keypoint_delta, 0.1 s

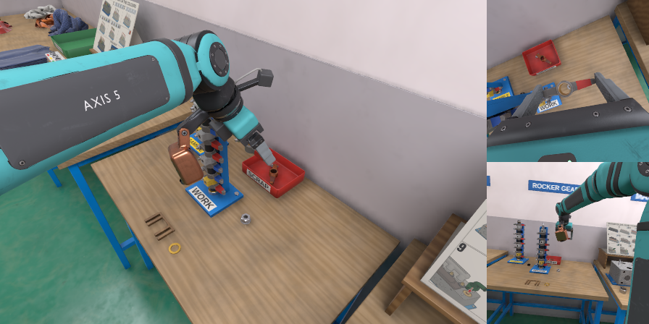R 24 351 465, 43 87 25, 51 0 -86, 98. Base. Camera 633, 0 65 76, 100 0 0

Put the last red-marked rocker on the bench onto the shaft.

R484438515498501494496501516 B500500500
